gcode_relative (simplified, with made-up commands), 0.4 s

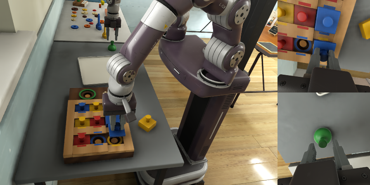R 301 -479 77, 0 1 -100, 99 -12 0, 40. L 447 254 99, -2 -7 -100, -99 11 1, 20. Base. Camera 588 718 603, -32 -73 -60, -94 31 12

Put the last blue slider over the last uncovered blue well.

T1 G91 G1 X0.1 Y0.7 Z0.1
T2 G91 G1 X2.9 Y5.7 Z-9.6 A-0.1 B0.0 C-0.2 S10.1
